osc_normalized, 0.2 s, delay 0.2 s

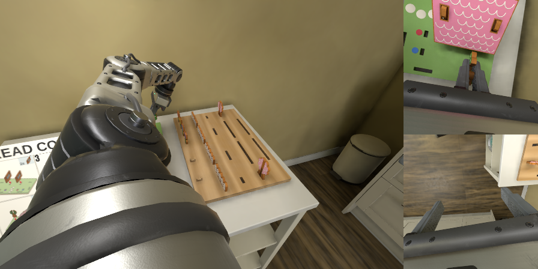R 401 46 348, 0 0 -100, 0 100 0, 110. L 159 746 102, -54 9 -84, 17 99 0, 8. Base. Head 64 39. Camera 77 77 520, 34 70 -63, 90 -44 0

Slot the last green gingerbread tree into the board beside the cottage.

[0.000, 0.000, 0.000, 0.000, 0.000, 0.000, -1.00, 0.004, -0.002, -0.002, 0.000, 0.000, 0.000, 1.00, 0.000, 0.000, 0.000, 0.000, 0.000]
